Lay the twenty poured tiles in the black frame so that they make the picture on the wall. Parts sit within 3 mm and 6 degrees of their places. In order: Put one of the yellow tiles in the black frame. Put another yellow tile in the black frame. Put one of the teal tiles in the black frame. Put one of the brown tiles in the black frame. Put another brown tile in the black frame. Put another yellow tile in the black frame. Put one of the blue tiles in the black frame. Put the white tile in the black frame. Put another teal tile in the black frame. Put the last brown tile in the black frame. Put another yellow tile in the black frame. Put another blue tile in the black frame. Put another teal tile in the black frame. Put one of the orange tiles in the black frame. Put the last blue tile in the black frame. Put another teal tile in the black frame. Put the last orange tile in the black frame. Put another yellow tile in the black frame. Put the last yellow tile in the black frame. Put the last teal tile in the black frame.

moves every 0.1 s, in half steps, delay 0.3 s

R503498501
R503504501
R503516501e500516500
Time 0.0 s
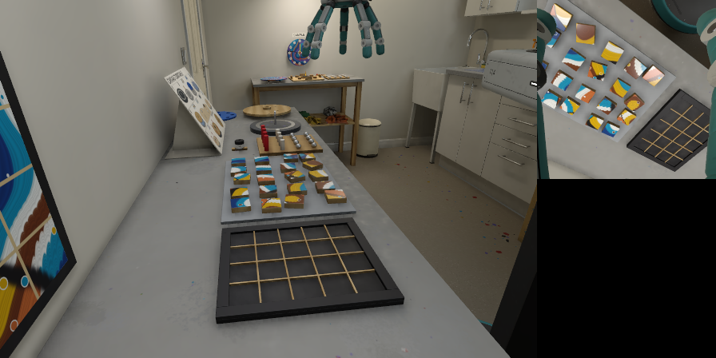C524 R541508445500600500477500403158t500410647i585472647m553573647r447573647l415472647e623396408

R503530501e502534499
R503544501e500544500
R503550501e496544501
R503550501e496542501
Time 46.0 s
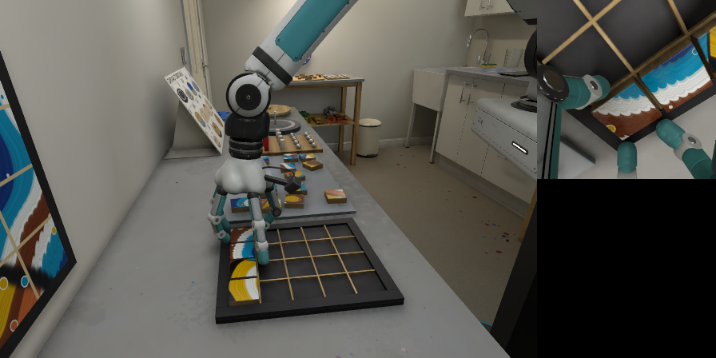C524 R483583378488599492401488491055t500465647i606466635m521529647r479529647l394465635e567454393

R524462544502494499500i503499497l498499498
R542470578503486497500l499500499
R552478604503482497500
R556484613506480498500l498500498
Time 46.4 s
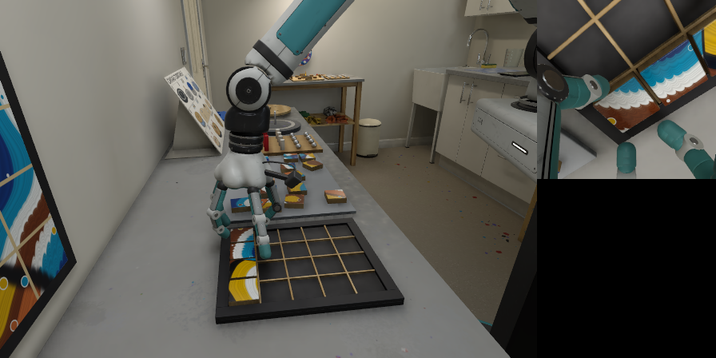C524 R484578380488599492401487490056t500465647i612464630m521530646r479529647l388463630e571450395

R559488616506480498500i502499498
R561490616505480496500l497499497
R562492617505480496500
R562494617507480495500i504499496
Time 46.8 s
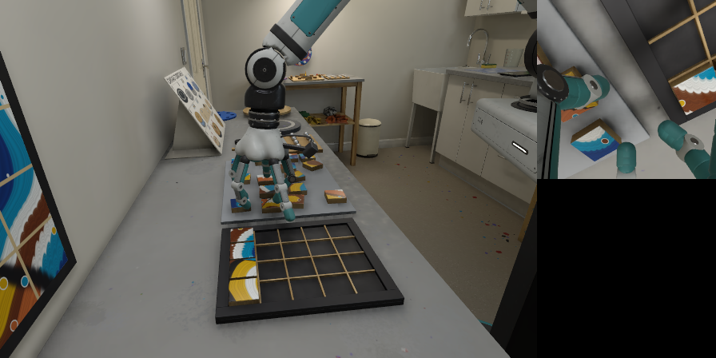C524 R497574404491599494404490475056t500465647i609465633m521530646r479529647l389464631e577443405

R559494616507480495500
R559496616505480496500
R560498618505482496500
R561500616505482496500
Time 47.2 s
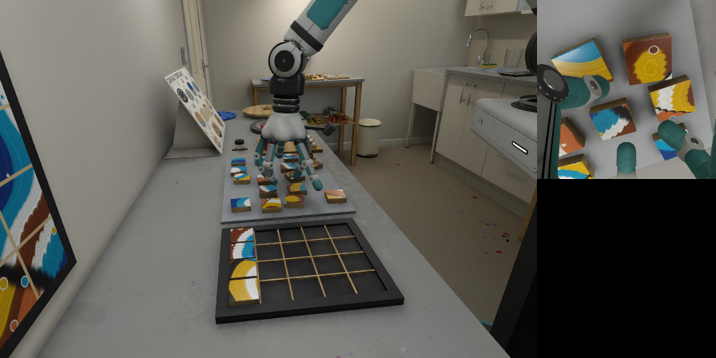C524 R508573426495600496408493462056t500465647i609465633m521530646r479529647l388464630e584439415

R556500609505482496500
R550504598505482496500
R539512577505486496500
R527520552503492497500
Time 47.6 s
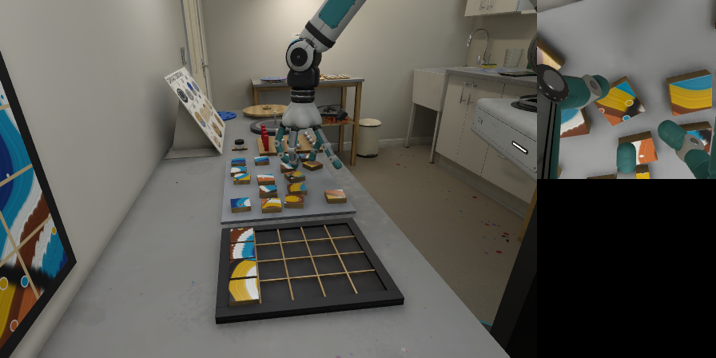C524 R521573451498600498414497449056t500465647i609465633m521530646r479529647l388464630e588438425

R515522526
R506516509502498499500
R502508499
hold
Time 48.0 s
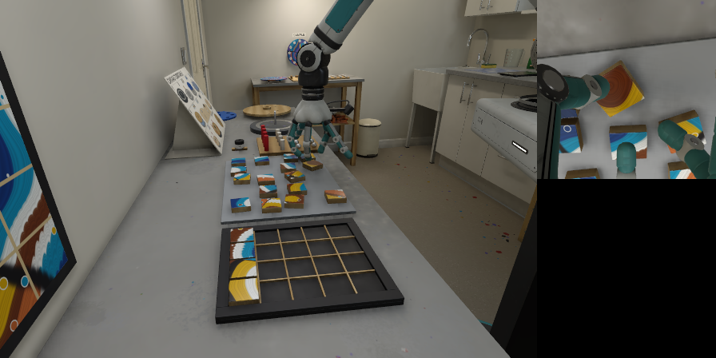C524 R528576465500600500419500442056t500465647i609465633m521530646r479529647l388464630e588440430

hold
hold
R501508502500508500500
R501518502500512500500
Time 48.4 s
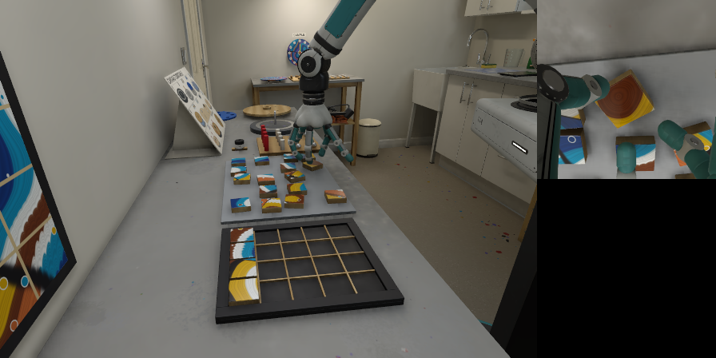C524 R528578466500600500419500441056t500465647i609465633m521530646r479529647l388464630e588440431

R501522502500510500500
R500520500
R500516500
R502510499
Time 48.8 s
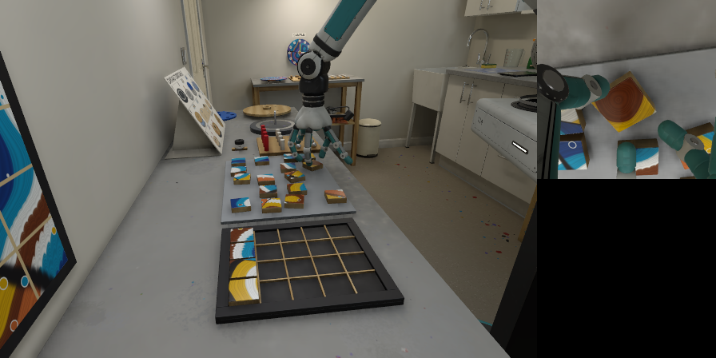C524 R528581466501600500416501446056t500465647i609465633m521530646r479529647l388464630e586442432

hold
hold
hold
Rt500504500m498498500r502497500l499500499
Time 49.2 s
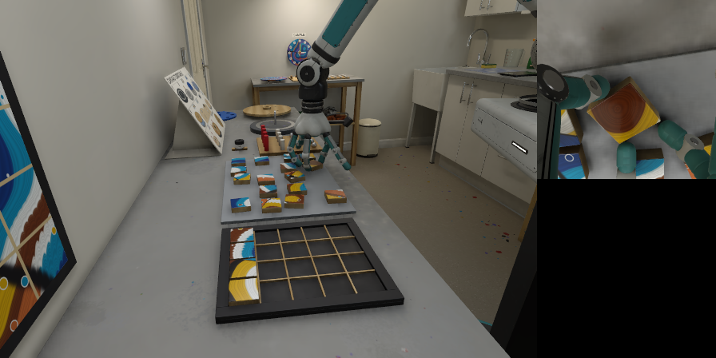C524 R528584466501600500415501447056t500465647i609465633m521530646r479529647l388464630e585444432

Rt500505500m497496500r503496500
Rt500505500r503496500
Rt500505500m498496500r503496500l498499498
Rt500500499m497496500r500499500
Rt500503499m499498500r501498499l499499499
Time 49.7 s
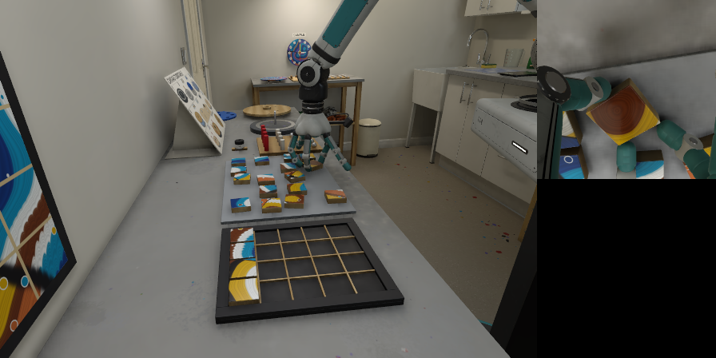C524 R528584466500600500416501447049t500468647i609465633m519527646r481526647l389464631e585443432

R503490501i502499498l501500501
R503472501t500504499i501499499m501500499l502501502
R496462478499504503500t500503499m500499499l502501502
R487470436500508504500
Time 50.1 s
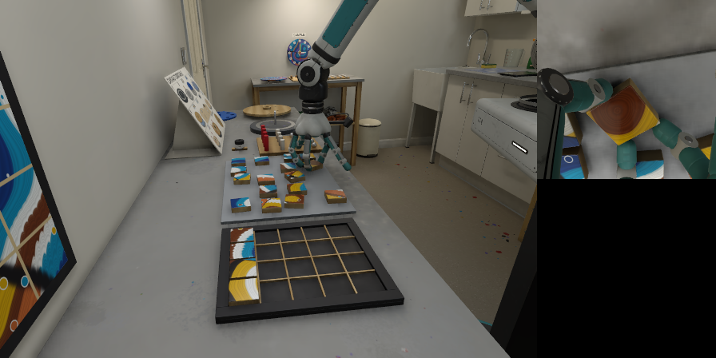C524 R528584466501600500416501447047t500468647i609465633m518526647r481526647l388464630e585443432

R479482399502510506500
R476490380502512506500
R474494375500514506500i501500499l501500501
R474496375499514507500
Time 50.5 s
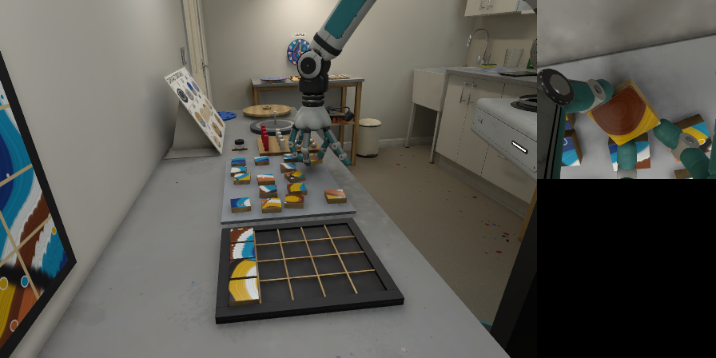C524 R525578454498600501413499451048t500469647i608465633m519526647r482526647l390464632e588438425

R474496375499514507500
R474496375499512507500
R473496373499512507500
R474496375499514507500
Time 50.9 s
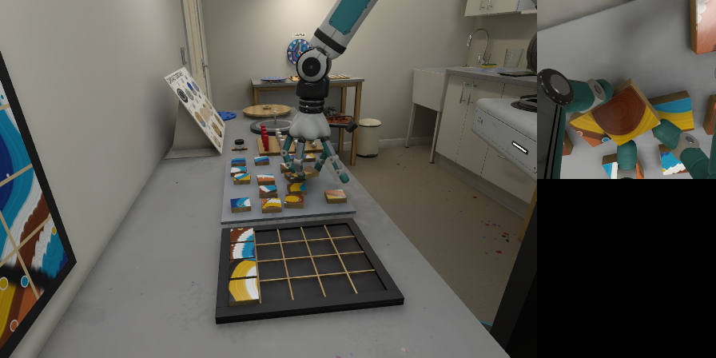C524 R520577431494600502409495459048t500469647i607465635m519526647r482526647l391464632e587436413

R474496375499514507500
R474496375499514507500
R472496376499514507500
R474498377499512507500
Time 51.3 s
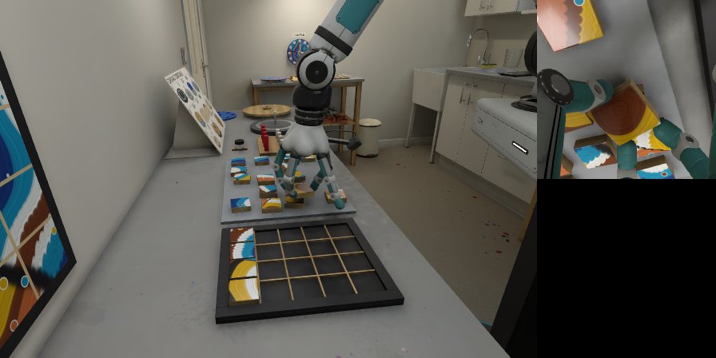C524 R512576400489599503405490469048t500469647i606465635m519526647r482526647l391464633e585436400

R474498377497512508500
R474498375497514508500
R473498379499514507500
R476498387499512507500
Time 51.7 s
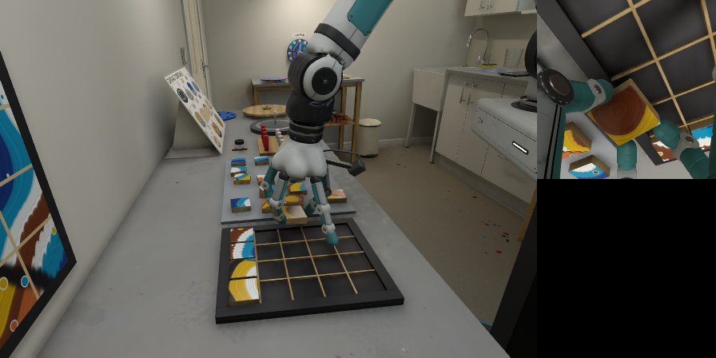C524 R507576377485599505404486477048t500469647i606465635m519526647r482526647l391464633e583439388

R479498405496510506500r500497499
R485500424498508505500
R491504452
R497508477499502503500
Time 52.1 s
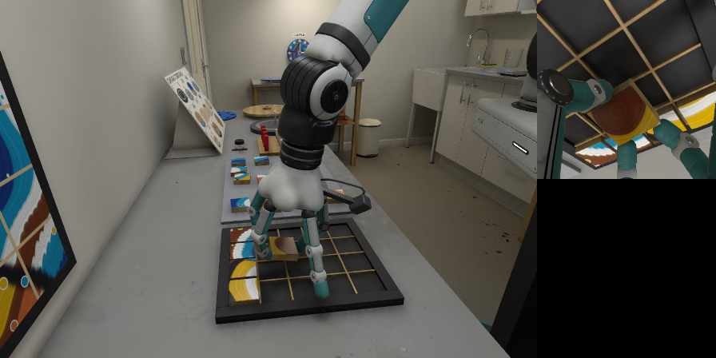C524 R501576351481598505403481487048t500469647i606465635m519526647r482526647l391464633e581445377

R499508496
R501502502498500501500
hold
hold
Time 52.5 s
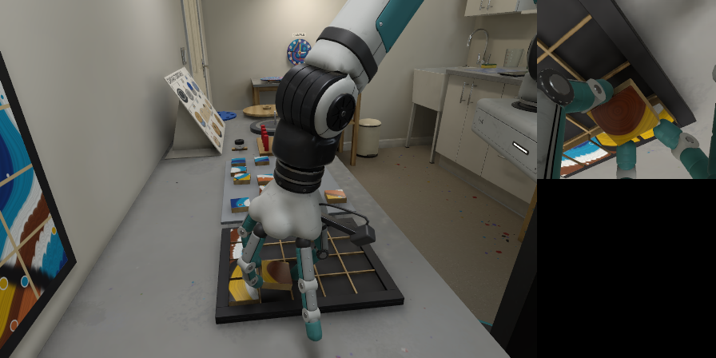C524 R499578342479598506403480490048t500469647i606465635m519526646r481525647l391464633e579448373

hold
R503506501501498502500
R503516501501496502500
R504518500
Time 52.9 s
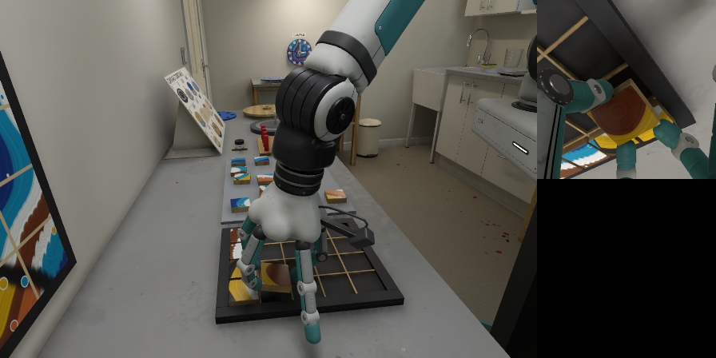C524 R499578342479598505403479490048t500469647i606465635m519526646r481525647l391464633e579448373

R503512501
R503504501
hold
R504498500
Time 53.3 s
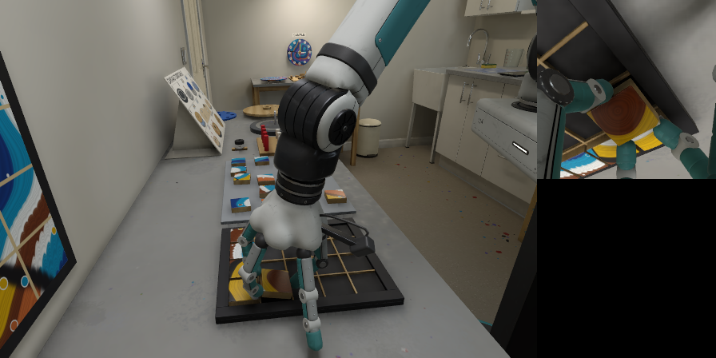C524 R499582342478597505403479488048t500469647i606465635m519526646r481525647l391464633e578449372

R506498500
R506498498
hold
Rt500503499m501498500r500498500
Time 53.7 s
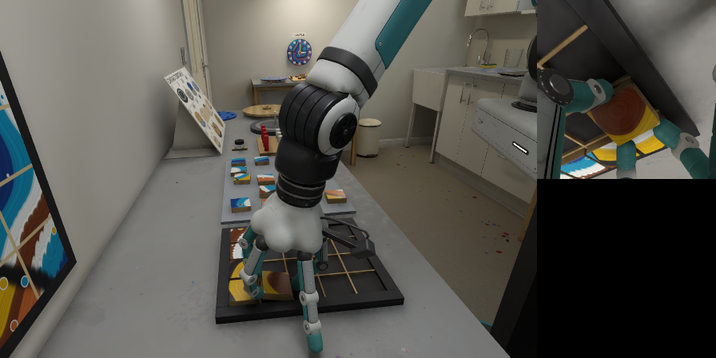C524 R499582342478597505403479488048t500469647i606465635m518526646r481526647l391464633e578449372

hold
Rt500502499i502500499
Rt500501500i501500499m500499500r500499500
Rt500499500i500499500m500500499r500500499
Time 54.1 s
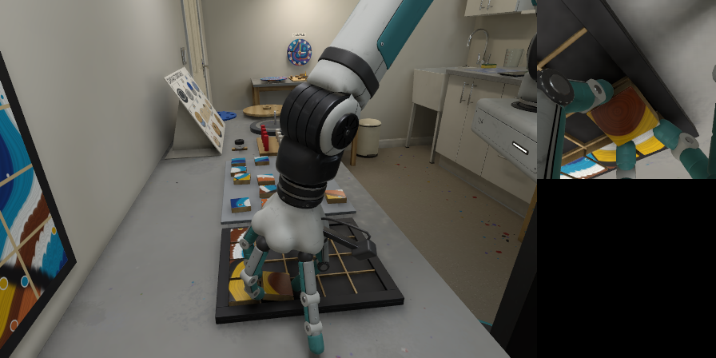C524 R499582342478597505403479488048t500469647i606465635m519527647r481526647l391464633e578449372

Ri499500500
Rt500498500i499500501m501501500r499501500
Rr499501500
Rt500497500m503503500r498503500
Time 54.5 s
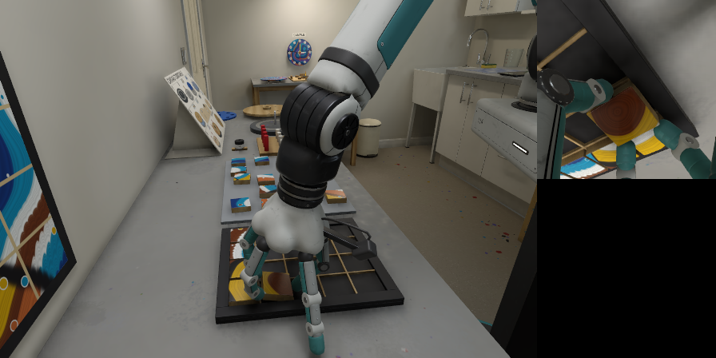C524 R499582342478597505403479488049t500468647i607465635m518527646r480527647l391464633e578449372

Rt500497500
Rm501502500r499501500
Ri503499497m501500500l498500498
R501496504i505499496m500499500l497499498
